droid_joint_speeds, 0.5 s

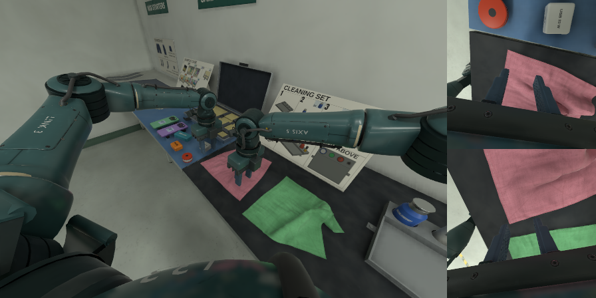R joints 100 -2 -106 80 -78 76 17, 436 81 81, 1 0 -100, 88 -48 1, 39. L joints 102 41 -112 82 101 -78 -83, 535 257 82, -1 1 -100, 86 -51 -1, 40. Torso joints 338. Base. Camera 109 30 476, 72 27 -64, 35 -94 0

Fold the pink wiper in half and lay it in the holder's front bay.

[-0.16, -0.04, -0.12, -0.01, -0.14, -0.15, 0.02, 0.65, -0.17, -0.01, -0.05, 0.00, -0.10, 0.18, 0.01, 0.63, -0.001, 0.000, 0.000, 0.000]
